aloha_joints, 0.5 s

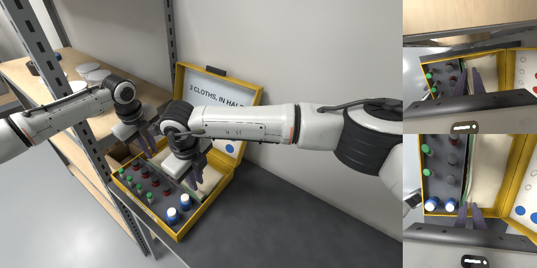R joints 87 -1 -100 75 -100 83 23, 487 37 74, 14 -10 -98, 79 -58 17, 15. L joints 74 32 -76 70 75 -80 -89, 602 196 74, 14 -10 -98, 80 -58 18, 15. Torso joints 380. Base. Head 3 41. Camera 154 4 557, 75 4 -66, 5 -100 0
[1.283, 0.554, -1.320, 1.230, 1.306, -1.402, -1.556, 0.12, 1.517, -0.012, -1.747, 1.305, -1.739, 1.456, 0.408, 0.12, 0.380, 0.000, 0.000, 0.000, 0.051, 0.720]

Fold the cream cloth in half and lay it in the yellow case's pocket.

[1.298, 0.551, -1.314, 1.230, 1.311, -1.421, -1.555, 0.12, 1.532, -0.009, -1.735, 1.307, -1.727, 1.471, 0.402, 0.12, 0.380, 0.000, 0.000, 0.000, 0.050, 0.720]
